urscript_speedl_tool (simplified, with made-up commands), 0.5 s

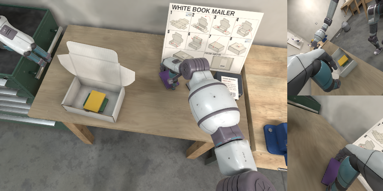R 142 809 529, -1 100 1, -38 -2 93, 94, tips 21 -2 153, 30 112 155, 6 113 154. L -401 590 462, 6 98 16, -92 -1 39, 37, tips 22 -29 153, 30 -87 155, 5 -87 155. Base. Camera 1698, 2 89 46, 100 -2 0

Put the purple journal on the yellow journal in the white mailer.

right: speedl(in_tool([0.014, -0.011, -0.092, 0.00, 0.01, -0.02]), a=5)
right: rq_move(86)
right: set_thumb([0.000, 0.000, 0.000])
right: set_index([0.000, -0.002, 0.000])
right: set_middle([0.000, 0.000, 0.000])
left: speedl(in_tool([0.000, 0.000, 0.000, 0.00, 0.00, 0.00]), a=5)
left: rq_move(175)
left: set_thumb([0.000, 0.000, 0.000])
left: set_index([0.000, 0.000, 0.000])
left: set_middle([0.000, 0.000, 0.000])
set_base([0.000, 0.000, 0.000])
